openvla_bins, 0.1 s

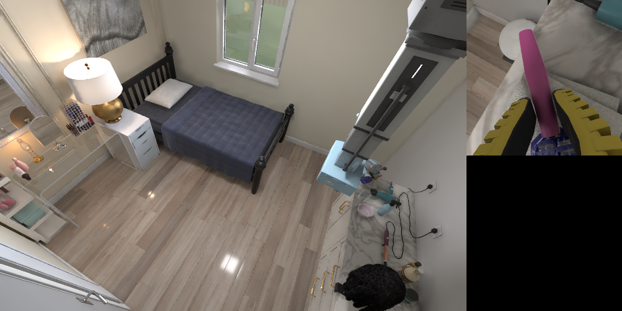R 1347 207 2089, 43 51 74, 27 71 -65, 21. Base. Camera 1792, 5 -64 -77

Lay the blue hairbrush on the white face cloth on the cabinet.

128 129 129 128 128 128 17 128 128 128
